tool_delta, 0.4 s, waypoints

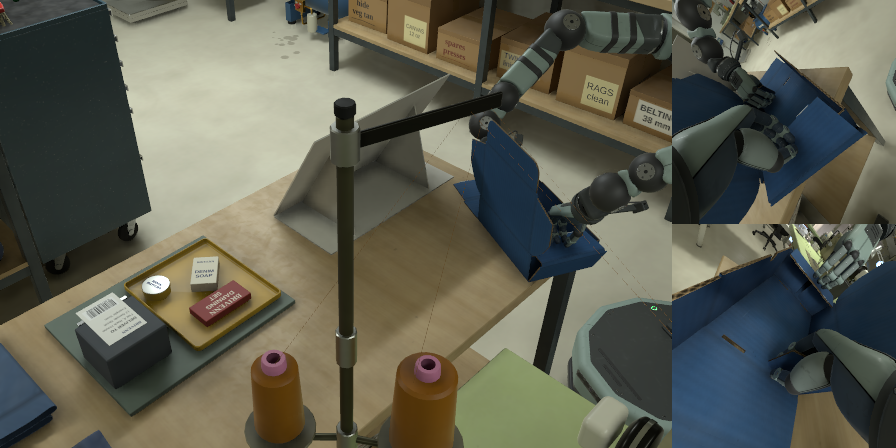R 362 974 1296, 6 100 -1, 18 -2 -98, 0, tips 12 35 103, 18 44 104, 3 45 103, -11 46 102. L 449 908 1106, 0 100 -5, 37 -5 -93, 3, tips 13 -34 102, 18 -48 103, 3 -51 103, -10 -57 102. Base. Camera 1808, -1 61 79, 100 1 0

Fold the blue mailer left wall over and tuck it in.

R502498519500501500500t505528484i499484491m501493496r500497499 L501500503500500500524t500515503i500487504m500493503r500499500 B500500500
